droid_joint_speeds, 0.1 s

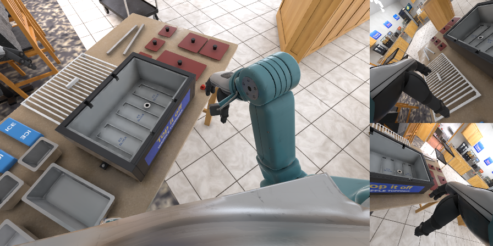R joints 16 6 -16 140 0 -113 14, 394 -165 174, 0 0 -100, 100 7 0, 87, tips 15 -5 124, 24 94 126, 6 99 125. L joints 55 34 -5 64 54 -87 -41, 597 400 193, 0 0 -100, -82 57 0, 96, tips 15 12 123, 21 -106 124, 4 -106 125. Torso joints 350. Base. Head -12 60. Camera 120 -14 577, 49 -11 -86, -21 -98 0

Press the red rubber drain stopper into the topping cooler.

[0.34, 0.44, 0.06, -0.53, 0.82, 0.41, -0.06, 0.30, 0.001, 0.045, 0.001, 0.000, -0.040, -0.001, 0.000, -0.043, 0.000, 0.01, -0.01, 0.00, -0.03, 0.00, 0.01, -0.01, 0.00, 0.000, 0.000, 0.000, 0.000, 0.000, 0.000, 0.000, 0.000, 0.000, 0.000, 0.000, 0.000, 0.00, 0.00, 0.00]
